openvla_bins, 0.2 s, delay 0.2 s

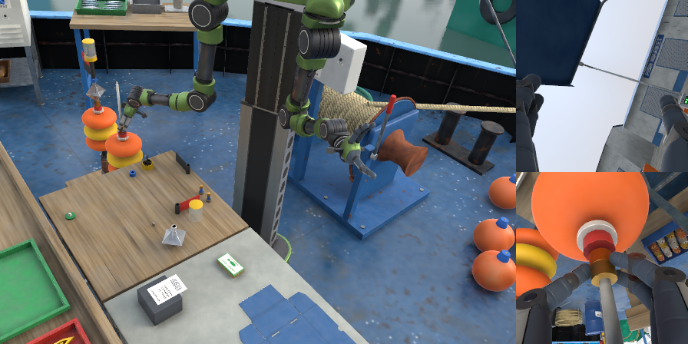R -673 -223 2207, -50 74 45, 8 55 -83, 19, tips 0 -19 144, 12 16 145, -12 17 146. L 334 -64 1324, 30 5 -95, 10 99 9, 126, tips 0 75 145, 12 -74 147, -12 -74 147. Base. Camera 2178, 10 -77 -63

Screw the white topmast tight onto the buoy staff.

128 129 127 119 195 183 7 128 131 127 128 126 127 128 125 126 128 128 128 128 128 128 255 128 128 128 128 128 128 128 128 128 128 128 128
